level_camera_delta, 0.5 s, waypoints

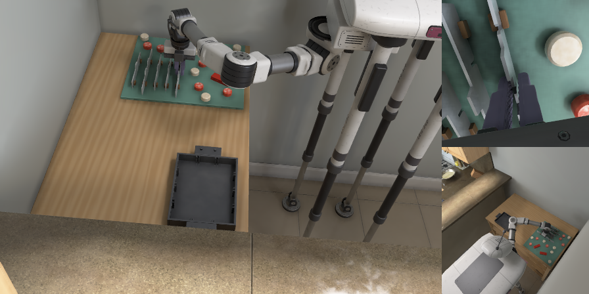R -68 1102 1382, 0 100 0, 100 0 -5, 9. Base. Camera 1140, 6 74 68, 100 -8 0

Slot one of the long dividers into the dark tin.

R500492500500500500491
